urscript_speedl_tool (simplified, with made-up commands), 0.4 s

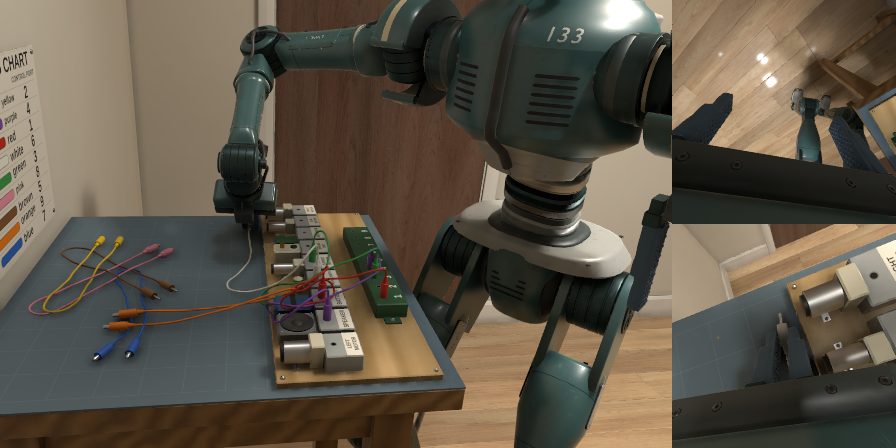R -147 426 1039, -1 77 64, 100 1 1, 10. L 309 217 373, 0 100 0, -72 0 69, 110. Base. Camera 444, 2 37 93, 100 -5 0

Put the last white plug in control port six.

right: speedl(in_tool([0.055, 0.029, -0.104, -0.11, -0.11, -0.20]), a=5)
right: rq_move(255)
left: speedl(in_tool([0.000, 0.000, 0.000, 0.00, 0.00, 0.00]), a=5)
left: rq_move(0)
set_base([0.000, 0.000, 0.000])
